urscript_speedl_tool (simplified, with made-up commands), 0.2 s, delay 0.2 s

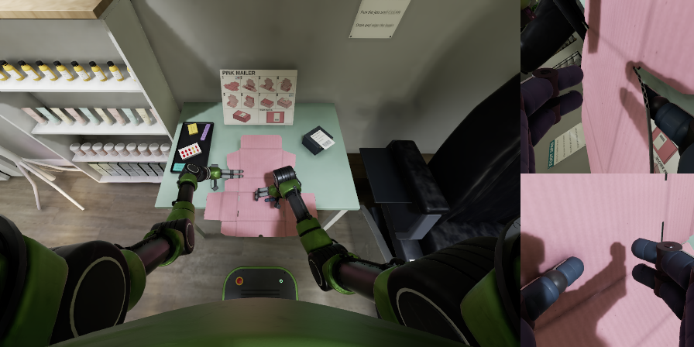R 12 902 382, -61 79 2, -79 -61 3, 39, tips 0 -28 145, 12 28 147, -12 28 147. L -102 859 497, 97 23 12, -25 79 56, 38, tips 0 28 145, 12 -28 146, -12 -28 146. Base. Head 0 60. Camera 936, 0 87 50, 100 0 0

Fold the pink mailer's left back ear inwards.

right: speedl(in_tool([0.000, 0.000, 0.000, 0.00, 0.00, 0.00]), a=5)
right: rq_move(122)
right: set_thumb([0.000, 0.000, 0.000])
right: set_index([0.000, 0.000, 0.000])
right: set_middle([0.000, 0.000, 0.000])
left: speedl(in_tool([0.106, 0.028, -0.072, -0.13, 0.34, 0.06]), a=5)
left: rq_move(176)
left: set_thumb([0.000, 0.000, 0.000])
left: set_index([0.000, 0.000, 0.000])
left: set_middle([0.000, 0.000, 0.000])
set_base([0.000, 0.000, 0.00])
set_head([0.00, 0.00])
